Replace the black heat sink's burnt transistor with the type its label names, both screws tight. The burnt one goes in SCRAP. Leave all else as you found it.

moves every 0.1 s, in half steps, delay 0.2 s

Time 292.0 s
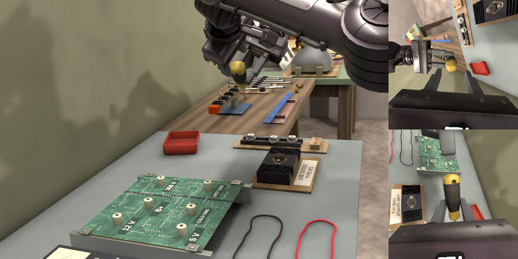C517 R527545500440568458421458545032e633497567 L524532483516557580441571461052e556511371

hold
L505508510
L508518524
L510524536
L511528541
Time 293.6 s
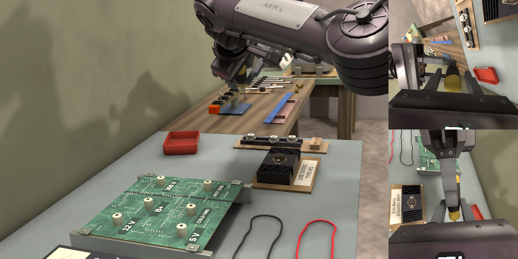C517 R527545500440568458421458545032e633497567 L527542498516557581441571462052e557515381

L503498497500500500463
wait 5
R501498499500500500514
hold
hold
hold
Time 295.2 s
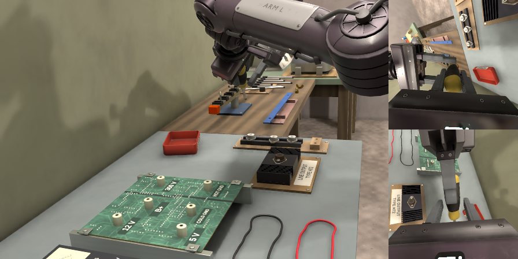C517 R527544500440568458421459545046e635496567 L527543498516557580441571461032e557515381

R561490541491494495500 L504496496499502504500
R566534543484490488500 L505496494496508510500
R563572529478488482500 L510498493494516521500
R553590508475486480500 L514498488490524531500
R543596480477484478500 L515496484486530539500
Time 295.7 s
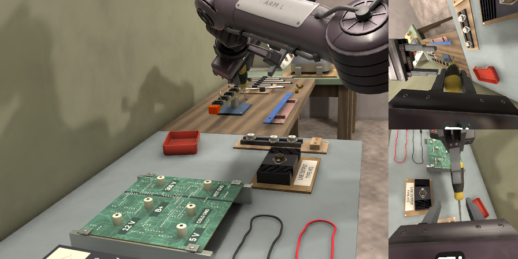C517 R540543510446568451417466544060e648484570 L528542498516559579437568462032e556514381

R534592452478486479500 L521496481482536543500
R524578437482488481500 L523496481480542544500
R514560436485490483500 L523492481482544543500
R504542446491492489500 L523492481481546540500e478436518
R502528460494494495500 L523494481479548537500e477416519
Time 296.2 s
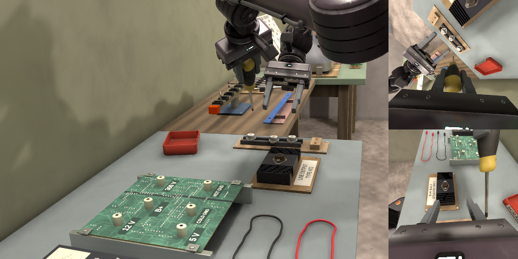C517 R551570501468563429407494537060e641498567 L533542494513577563406530483032e550501383

R502514477497498497500 L521494481478548535500e479400522
L521494481478550532500e487398529
L522492480478552529500e494400533
L522492480478552526500e504404539
L521492478477554525500e511416546
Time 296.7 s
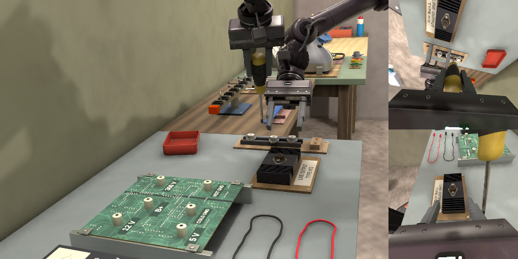C517 R551575494473561426406500534060e638503565 L538541490509590542402499522032e546481388

R500498500 L522492477475556521500e519424553
L526494472469556515500e524428559
L527494468464556510500e533428573
L527502468462554505500e536442575
L519508485475546506500e534456563
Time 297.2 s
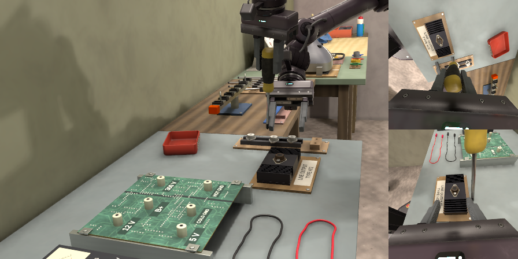C517 R552576493474561425405500532060e637503565 L543539485501598519433487573032e551454401

L514520488485532505500e524476542
L505526491493514502500e509500525
L503524494500504500500
L503512497
hold
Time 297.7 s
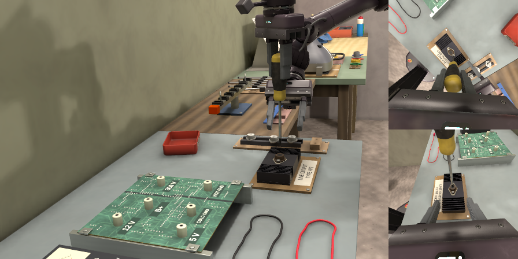C517 R551575494473561426406500534060e638503565 L547544481500600500458500591031e555448411

hold
hold
hold
L501504496
L503512494
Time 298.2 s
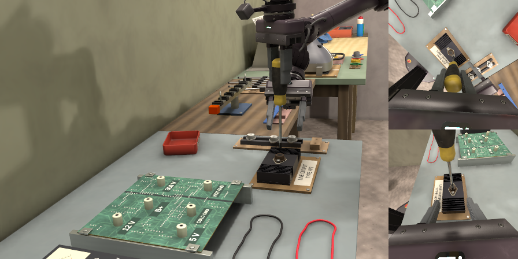C517 R551575494473561426406500534060e638503565 L547545481500600500458500591031e555449411

L504514496
L504512498
L503512500
L501512499500494500500
L501508496500468500500
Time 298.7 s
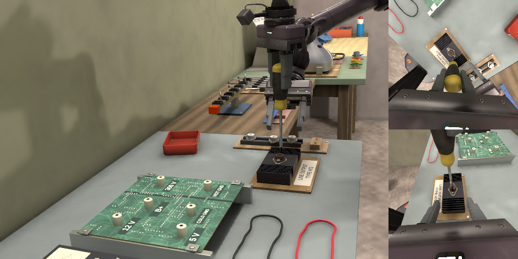C517 R551575494473562426406500534060e638503565 L547548481500600500458500591031e555450411

L501508496500438500500
L500508497500410500500
L500506497500390500500e494520500
L501504496501382499500e496512499
L501504496500382500500e499506501
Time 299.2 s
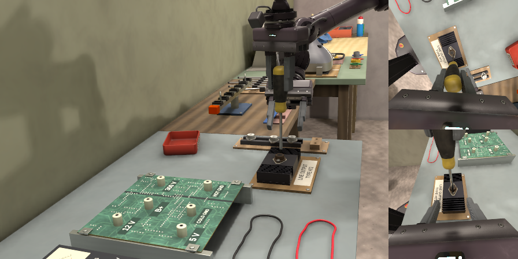C517 R551575494473562426406500534060e638503565 L547549481500600500424500565031e553455411

L503504497500382500500e502500504
L503504497500382500500e500504503
L503504497500382500500e500506506
L501504496500382500500e500504506
L501504496500382500500e499506501
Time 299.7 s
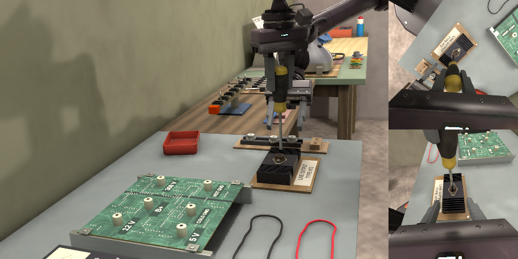C517 R551575494473561426406500534060e638503565 L547549481500600500409500460031e553455411

L501504496500382500500e500506503
L501504496500382500500e502500504
L501504496500384500500e499506501
L501504496500384500500e500504503
L501504496500382500500e502502504
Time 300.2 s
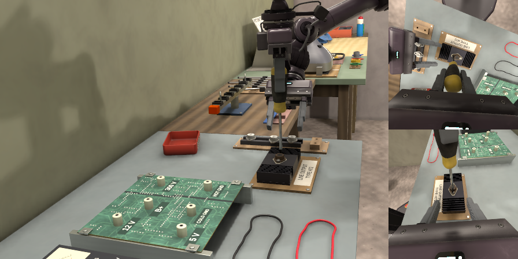C517 R551575494473562426406500534060e638503565 L547549481500600500497500400031e553455411

L503504497500382500500e500504503
L503504497500382500500e500504503
L503504497500382500500e500504503
L503504497500382500500e499506501
L503504497500382500500e500504503
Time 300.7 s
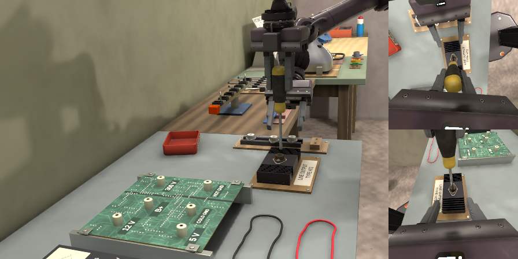C517 R551575494473561426406500534060e638503565 L547549481500600500588500453031e553455411

L503504497500384500500e502500504
L503504497500400500500e500502503
L503504497500422500500
L501496496500454500500
L501488496500490500500
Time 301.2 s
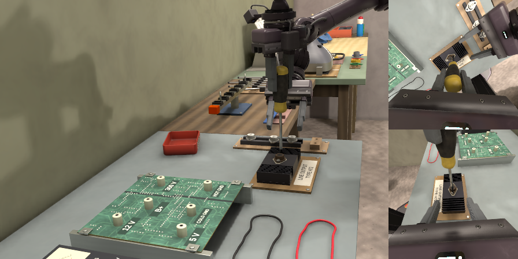C517 R551575494473561426406500534060e638503565 L547549481500600500584500554031e553455411

L501488496500534500500e507482504
L503492497501572501500e510474504
L503496497501598501500e513472510
L503498497500610500500
L501498499500614500500
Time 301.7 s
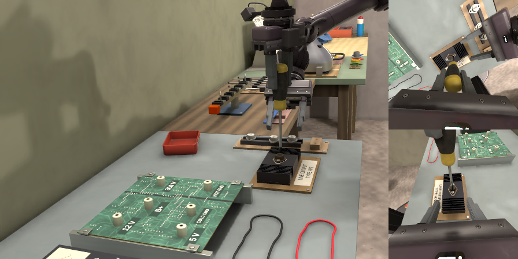C517 R551575494473561426406500534060e638503565 L547547481500600500588500547031e554453410

L500498497500616500500
L500498497500616500500
L501498499500616500500
L503498500501616501500
L501498499501616501500e527468518
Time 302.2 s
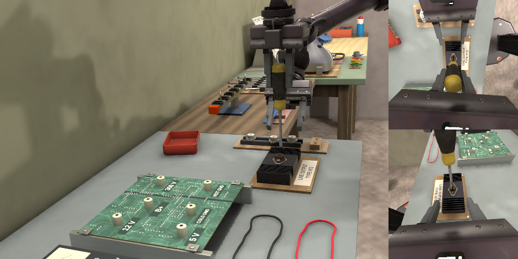C517 R551575494473562426406500534060e638503565 L547547481500600500576500435031e559444413

L501498496500616500500
L503498497500616500500e515486514
L501498499500618500500e503500506
L501498499501616501500e499506504
L501498499501616501500e499504501
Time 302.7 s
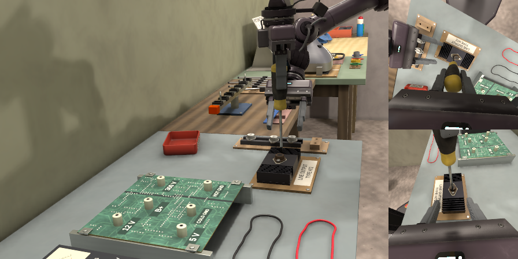C517 R551575494473561426406500534060e638503565 L547547481500600500474500403031e564438416

L501498499500616500500e499504504
L503498497500616500500e500504506
L503498497500618500500e502502504
L503498497500618500500e502502504
L503498497500614500500e497506503
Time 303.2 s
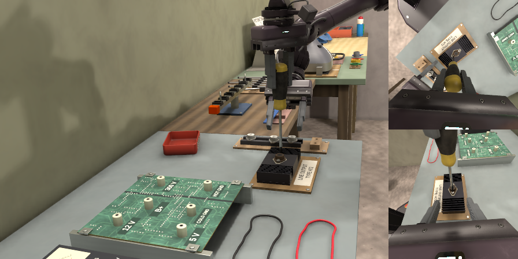C517 R551575494473561426406500534060e638503565 L547547481500600500404500470031e564438416

L503498497500604500500e490512499
L501500496500588500500e490514499
L501508496500550500500
L504514498500510500500
L503508500500466500500
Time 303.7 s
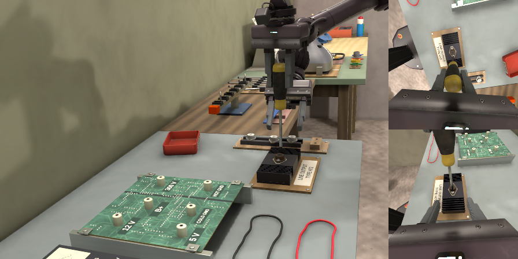C517 R551575494473562426406500534060e638503565 L547547481500600500424500566031e562439415

L501504499500428500500
L500504497500402500500
L500504497501388499500
L501504496501382499500
L501504496501380501500
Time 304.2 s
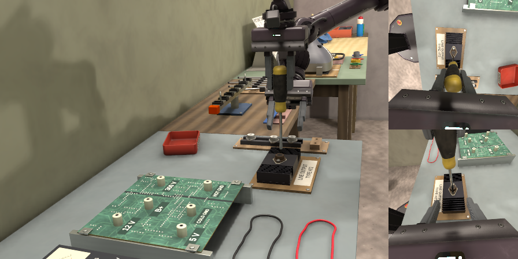C517 R551575494473561426406500534060e638503565 L547549481500600500405500530031e559444415

L501504496500380500500e484534493
L500504497500382500500
L501504496500382500500e489530498
L501504496500382500500
L501504496500380500500e494516500
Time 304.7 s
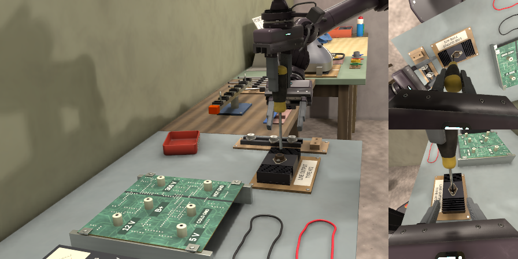C517 R551575494473561426406500534060e638503565 L547549481500600500431500428031e554453411

L501504496500380500500e502500504
L501504496500382500500e502500504
L503504497500382500500e500506503
L503504497500380500500e500504503
L503504497500380500500e500504503
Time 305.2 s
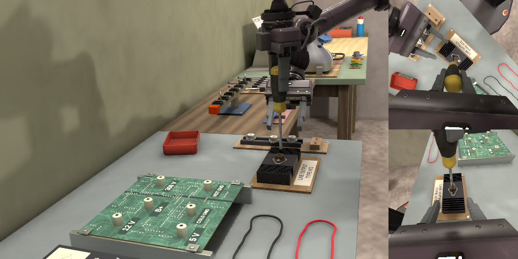C517 R551575494473561426406500534060e638503565 L547548481500600500535500406031e553455410

L503504497500382500500e500504503
L503504497500382500500e500504503
L503504497500380500500e499506501
L503504497500382500500e500504503
L503504497500394500500
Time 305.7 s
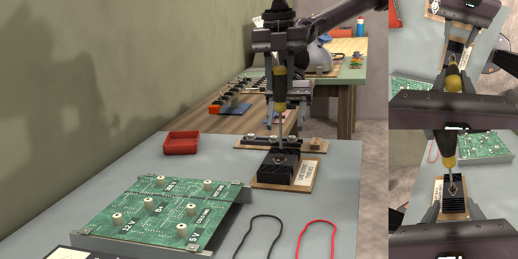C517 R551575494473561426406500534060e638503565 L547548481500600500600500502031e553455410

L503504497500412500500e500502503
L501504496500446500500
hold
L503504497500496500500
hold
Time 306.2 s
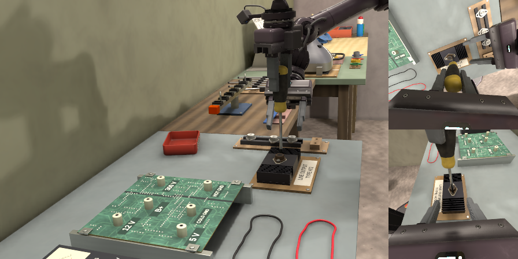C517 R551575494473562426406500534060e638503565 L547548481500600500571500570031e553455410

hold
L503496497
L501488496500506500500
L501488496500536500500e509480505
L503492497500572500500e513472510
L503496497500598500500e514472511
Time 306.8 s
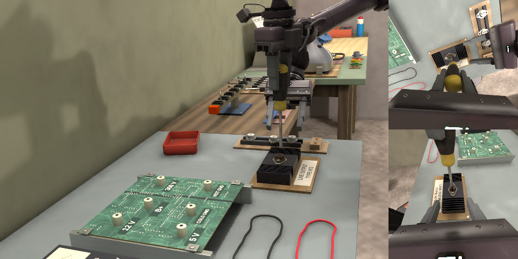C517 R551575494473561426406500534060e638503565 L547547481500600500575500566031e553455410

L501498499500610500500
L501498499501614501500
L501498499501616501500e520468514
L501498496500618500500
L501498499500616500500e526468519
